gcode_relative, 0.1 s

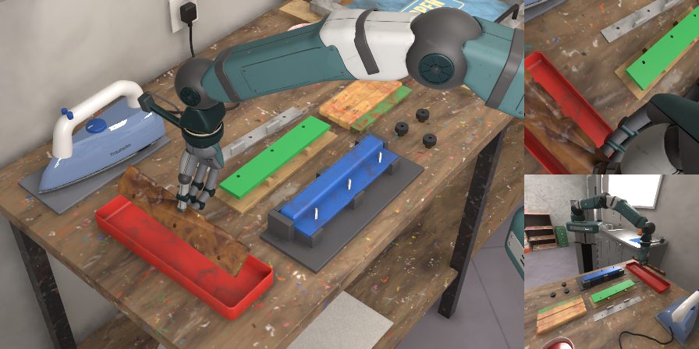R 408 605 122, -40 46 -79, 56 -57 -61, 4, tips 15 39 124, 21 58 125, 5 58 124. Base. Camera -442 640 955, 72 -14 -67, -20 -98 -1

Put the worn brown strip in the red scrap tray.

G91 G1 X-0.3 Y0.9 Z-6.5 A-0.3 B0.1 C0.4 S0.0
